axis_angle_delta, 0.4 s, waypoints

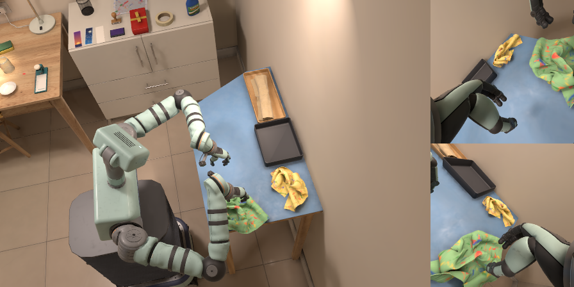R 504 -104 153, -16 1 -99, 99 0 -16, 40, tips 13 13 105, 18 66 105, 3 66 106. L 471 83 131, -22 0 -98, -98 0 22, 36, tips 13 -15 104, 18 -64 105, 3 -63 105. Base. Camera 432 -734 1616, 2 53 -85, 98 -19 -9

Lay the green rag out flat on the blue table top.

right position: -0.6 -3.4 0.3; rotation: 0.78 -0.60 -0.18 3.8; gripper: 4.0; thumb: 0.0 0.0 0.0; index: 0.0 0.0 0.0; middle: 0.0 -0.1 0.0
left position: -2.1 -4.3 -2.4; rotation: 0.00 -1.00 0.00 7.6; gripper: 2.7; thumb: 0.0 -0.4 -0.1; index: 0.0 0.3 0.0; middle: 0.0 0.2 -0.1
base: 0.0 0.0 0.0
